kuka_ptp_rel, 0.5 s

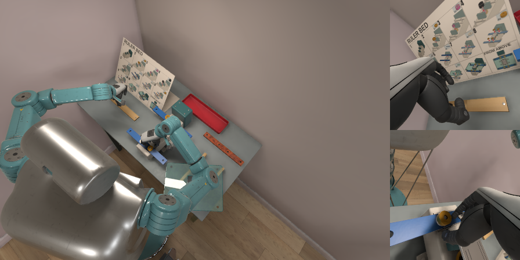R joints 45 24 -49 108 74 -86 -43, 367 -35 100, 0 0 -100, -28 96 0, 18, tips 15 23 124, 15 69 125, 6 43 74. L joints 75 43 -77 109 40 -81 72, 542 185 151, 0 0 -100, -99 -11 0, 21, tips 17 -22 106, 17 -72 107, 6 -43 74. Torso joints 319. Base. Camera 19 -303 1120, 44 7 -90, 30 -95 7

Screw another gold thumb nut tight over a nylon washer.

R: PTP_REL {A1 -3.07, A2 3.15, A3 -0.19, A4 7.20, A5 -0.87, A6 0.45, A7 3.30}
R: GRIP(17.2)
R: SET_thumb({thumb_x 1.1, thumb_y 1.7, thumb_z 0.4})
R: SET_index({index_x -0.1, index_y 2.6, index_z 0.2})
L: PTP_REL {A1 0.02, A2 -0.14, A3 -0.02, A4 -0.21, A5 0.01, A6 0.02, A7 -0.06}
L: GRIP(21.0)
